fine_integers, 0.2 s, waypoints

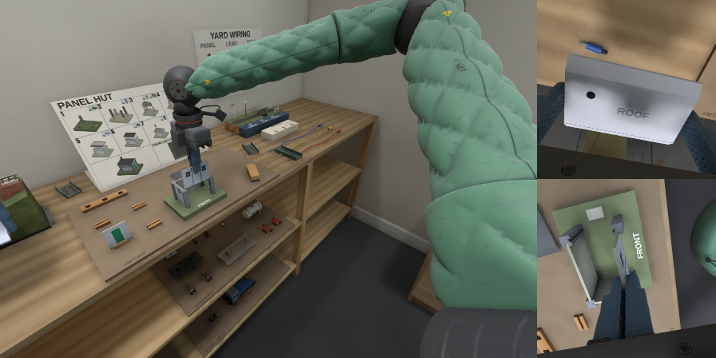R 720 -142 140, -1 5 -100, -95 -31 0, 2. L 628 274 160, -16 -5 -98, 31 -95 0, 105. Camera 139 -42 481, 72 -41 -56, -49 -87 1
72033,-14171,13998,-25155,18262,608,202,62843,27378,16006,30649,4815,-2671,10518

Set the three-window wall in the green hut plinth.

72092,-14148,13664,-25231,18316,464,2,62851,27365,16019,30649,4810,-2658,9529
